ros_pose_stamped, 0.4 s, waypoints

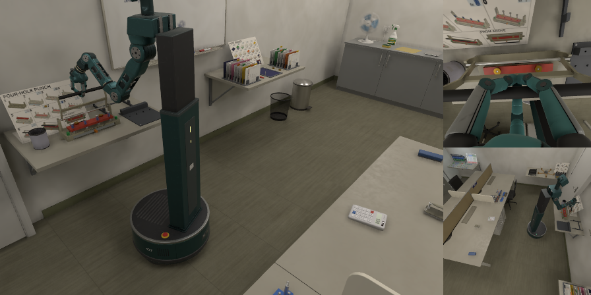R 569 -1 223, 13 -5 -99, -81 -58 -7, 0, tips 0 -8 152, 5 3 152, -7 4 153. Base. Camera -907 1329 950, 32 -79 -52, -92 -39 2
pose: {position: {x: 0.5689, y: -0.0006, z: 0.2234}, orientation: {x: -0.887, y: 0.456, z: -0.069, w: 0.006}}
gripper: {position: 0.0000}
thumb: {thumb_x: 0.0000, thumb_y: -0.0075, thumb_z: 0.1520}
index: {index_x: 0.0050, index_y: 0.0029, index_z: 0.1524}
middle: {middle_x: -0.0065, middle_y: 0.0038, middle_z: 0.1528}
base: {forward: 0.0000, left: 0.0000, turn_left: 0.000}

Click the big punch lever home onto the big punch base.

pose: {position: {x: 0.5105, y: 0.0211, z: 0.2020}, orientation: {x: -0.889, y: 0.456, z: -0.040, w: 0.006}}
gripper: {position: 0.0061}
thumb: {thumb_x: 0.0000, thumb_y: -0.0116, thumb_z: 0.1513}
index: {index_x: 0.0088, index_y: 0.0053, index_z: 0.1521}
middle: {middle_x: -0.0107, middle_y: 0.0060, middle_z: 0.1526}
